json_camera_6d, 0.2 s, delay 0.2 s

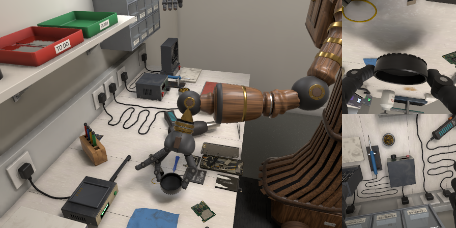R 19 -469 1128, 6 90 43, -32 42 -85, 126, tips 0 -75 145, 23 74 147, 0 74 147, -23 74 147. L 1 195 783, -23 97 1, 94 23 -24, 61, tips 0 42 145, 23 -103 129, 0 -37 148, -23 -103 129. Camera 1402, -3 -84 -54
{"right": {"position": [0.019, -0.469, 1.128], "rotation": [0.945, 0.084, -0.316, -0.321, 0.422, -0.848], "gripper": 0.126, "thumb": [0.000, -0.075, 0.145], "index": [0.023, 0.074, 0.147], "middle": [0.000, 0.074, 0.147], "ring": [-0.023, 0.074, 0.147]}, "left": {"position": [0.001, 0.195, 0.783], "rotation": [0.235, 0.049, 0.971, 0.944, 0.229, -0.240], "gripper": 0.061, "thumb": [0.000, 0.042, 0.145], "index": [0.023, -0.103, 0.129], "middle": [0.000, -0.037, 0.148], "ring": [-0.023, -0.103, 0.129]}}

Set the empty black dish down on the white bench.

{"right": {"position": [0.019, -0.469, 1.127], "rotation": [0.945, 0.083, -0.316, -0.321, 0.422, -0.848], "gripper": 0.126, "thumb": [0.000, -0.075, 0.145], "index": [0.023, 0.074, 0.147], "middle": [0.000, 0.074, 0.147], "ring": [-0.023, 0.074, 0.147]}, "left": {"position": [-0.004, 0.224, 0.809], "rotation": [0.260, 0.120, 0.958, 0.940, 0.197, -0.280], "gripper": 0.046, "thumb": [0.000, 0.033, 0.144], "index": [0.023, -0.105, 0.127], "middle": [0.000, -0.022, 0.147], "ring": [-0.023, -0.105, 0.127]}}
